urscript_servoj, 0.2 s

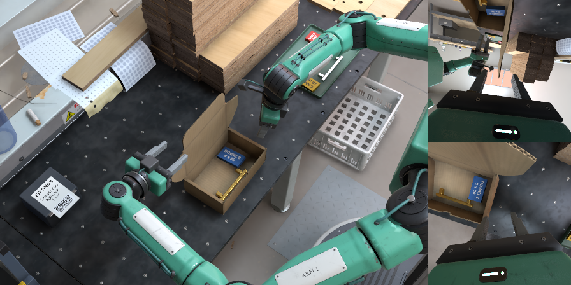R joints 61 18 -71 106 56 -99 57, 525 21 971, 17 8 -98, 37 -93 -1, 52. L joints 63 51 -59 70 145 -84 95, 648 289 1103, -11 -96 -26, 99 -11 0, 56. Torso joints 702. Base. Camera 168 876 2308, 28 -46 -84, -87 -50 -2
servoj([1.0638, 0.3084, -1.2307, 1.8516, 0.9814, -1.7338, 0.9881]) # right
rq_move(135) # right
servoj([1.0973, 0.8952, -1.0382, 1.2241, 2.5390, -1.4574, 1.6506]) # left
rq_move(125) # left
set_torso([0.702])
set_base([0.000, 0.000, 0.0000])

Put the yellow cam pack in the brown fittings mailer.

servoj([1.0537, 0.4148, -1.2281, 1.9256, 1.0273, -1.6956, 0.8167]) # right
rq_move(128) # right
set_base([0.000, 0.000, 0.0001])
